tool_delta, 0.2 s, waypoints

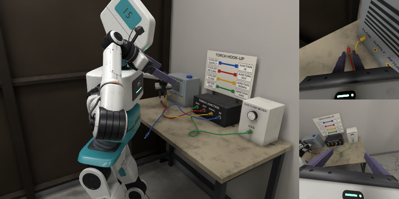R 63 185 873, 73 50 47, 37 29 -88, 128. L 113 576 1763, 1 80 60, 99 -8 9, 28. Base. Camera 1470, 0 33 95, 100 -1 0

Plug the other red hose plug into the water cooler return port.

R500500500 L500496541491498497500 B500500500
